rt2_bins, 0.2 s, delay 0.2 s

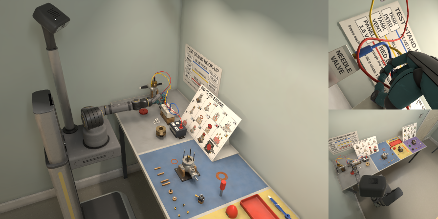R 595 217 104, 81 -18 -56, 59 19 79, 0, tips 17 31 91, 18 43 92, 5 36 60. Base. Camera -76 -1192 1108, 35 75 -57, 91 -41 2

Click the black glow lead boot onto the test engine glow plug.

0 120 128 129 128 128 128 255 128 128 128 128 128 128 128 128 127 128 128 128
